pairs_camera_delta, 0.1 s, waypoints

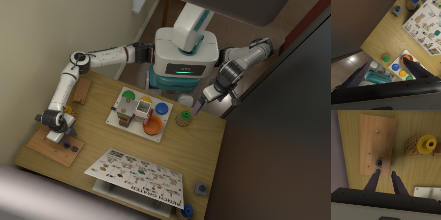R -474 141 1068, -11 42 90, 43 -80 42, 43. L 185 -21 932, -13 40 91, -85 43 -31, 128. Base. Camera 1171, 13 -40 -91

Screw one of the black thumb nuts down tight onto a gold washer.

R: position x=-32 y=+27 z=+9 rotation rx=+1.8 ry=-3.1 rz=-5.0 | L: position x=+0 y=+0 z=+0 rotation rx=+0.2 ry=+0.2 rz=+0.1 | base forward=+0 left=+0 turn_left=+0.0
